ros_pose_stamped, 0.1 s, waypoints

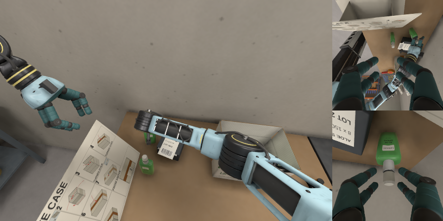R 572 86 155, 57 6 -82, -10 100 0, 44, tips 19 -30 131, 19 30 131, -19 30 131, -19 -30 131. L 396 255 418, -13 -48 -87, 97 -26 0, 38, tips 19 27 131, 19 -27 132, -19 -27 131, -19 27 131. Base. Head 0 49. Camera 132 3 756, 66 0 -75, 0 -100 0
right_pose: {position: {x: 0.5717, y: 0.0856, z: 0.1553}, orientation: {x: -0.048, y: 0.953, z: 0.015, w: 0.299}}
right_gripper: {position: 0.0443}
right_thumb: {thumb_x: 0.0186, thumb_y: -0.0302, thumb_z: 0.1310}
right_index: {index_x: 0.0186, index_y: 0.0303, index_z: 0.1307}
right_middle: {middle_x: -0.0186, middle_y: 0.0301, middle_z: 0.1309}
right_ring: {ring_x: -0.0186, ring_y: -0.0297, ring_z: 0.1315}
left_pose: {position: {x: 0.3959, y: 0.2546, z: 0.4180}, orientation: {x: 0.765, y: 0.590, z: -0.207, w: 0.157}}
left_gripper: {position: 0.0380}
left_thumb: {thumb_x: 0.0186, thumb_y: 0.0271, thumb_z: 0.1312}
left_index: {index_x: 0.0186, index_y: -0.0271, index_z: 0.1316}
left_middle: {middle_x: -0.0186, middle_y: -0.0268, middle_z: 0.1310}
left_ring: {ring_x: -0.0186, ring_y: 0.0270, ring_z: 0.1311}
base: {forward: 0.0000, left: 0.0000, turn_left: 0.000}
head: {pan: 0.001, tilt: 0.850}

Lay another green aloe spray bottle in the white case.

right_pose: {position: {x: 0.5710, y: 0.0886, z: 0.1554}, orientation: {x: -0.045, y: 0.953, z: 0.019, w: 0.299}}
right_gripper: {position: 0.0334}
right_thumb: {thumb_x: 0.0186, thumb_y: -0.0241, thumb_z: 0.1311}
right_index: {index_x: 0.0186, index_y: 0.0247, index_z: 0.1307}
right_middle: {middle_x: -0.0186, middle_y: 0.0251, middle_z: 0.1309}
right_ring: {ring_x: -0.0186, ring_y: -0.0237, ring_z: 0.1305}
left_pose: {position: {x: 0.3960, y: 0.2547, z: 0.4179}, orientation: {x: 0.763, y: 0.592, z: -0.205, w: 0.159}}
left_thumb: {thumb_x: 0.0186, thumb_y: 0.0270, thumb_z: 0.1314}
left_middle: {middle_x: -0.0186, middle_y: -0.0265, middle_z: 0.1311}
left_ring: {ring_x: -0.0186, ring_y: 0.0262, ring_z: 0.1312}
base: {forward: -0.0001, left: 0.0004, turn_left: 0.000}
head: {pan: -0.016, tilt: 0.848}
